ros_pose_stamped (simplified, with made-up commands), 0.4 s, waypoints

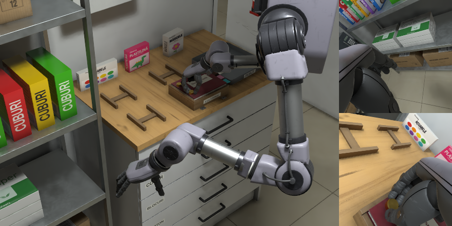R 360 -356 71, -1 1 -100, 99 -16 -1, 14, tips 14 32 124, 22 62 125, 5 61 125, -12 41 57, -27 38 52. L 381 347 179, 0 0 -100, -100 0 0, 96, tips 15 12 123, 26 -105 124, 5 -106 125, -16 -106 122, -40 -102 103. Base. Camera 66 1365 1239, 18 -79 -59, -98 -22 0
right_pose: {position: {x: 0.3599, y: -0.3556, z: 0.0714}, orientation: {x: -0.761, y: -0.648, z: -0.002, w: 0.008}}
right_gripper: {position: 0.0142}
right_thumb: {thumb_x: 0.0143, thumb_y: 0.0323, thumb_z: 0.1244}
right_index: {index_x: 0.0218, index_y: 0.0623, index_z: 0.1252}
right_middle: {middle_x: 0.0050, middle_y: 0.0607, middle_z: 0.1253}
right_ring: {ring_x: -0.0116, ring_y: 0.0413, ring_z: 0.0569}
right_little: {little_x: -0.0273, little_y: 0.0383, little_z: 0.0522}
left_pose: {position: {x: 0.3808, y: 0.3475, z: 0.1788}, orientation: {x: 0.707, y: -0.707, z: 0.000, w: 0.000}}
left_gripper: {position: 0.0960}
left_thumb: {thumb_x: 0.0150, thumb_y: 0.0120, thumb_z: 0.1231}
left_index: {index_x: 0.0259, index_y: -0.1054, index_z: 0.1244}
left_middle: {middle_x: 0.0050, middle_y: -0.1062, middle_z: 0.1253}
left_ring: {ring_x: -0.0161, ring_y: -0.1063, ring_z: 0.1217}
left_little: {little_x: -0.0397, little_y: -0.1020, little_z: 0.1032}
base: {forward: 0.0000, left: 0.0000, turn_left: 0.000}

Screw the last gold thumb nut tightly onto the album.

right_pose: {position: {x: 0.3627, y: -0.3554, z: 0.0715}, orientation: {x: -0.969, y: -0.248, z: -0.003, w: 0.002}}
right_gripper: {position: 0.0000}
right_thumb: {thumb_x: 0.0157, thumb_y: 0.0454, thumb_z: 0.1207}
right_index: {index_x: 0.0218, index_y: 0.0573, index_z: 0.1237}
right_middle: {middle_x: 0.0050, middle_y: 0.0548, middle_z: 0.1228}
right_ring: {ring_x: -0.0115, ring_y: 0.0417, ring_z: 0.0565}
right_little: {little_x: -0.0272, little_y: 0.0387, little_z: 0.0518}
left_pose: {position: {x: 0.3812, y: 0.3475, z: 0.1790}, orientation: {x: 0.707, y: -0.707, z: 0.000, w: 0.000}}
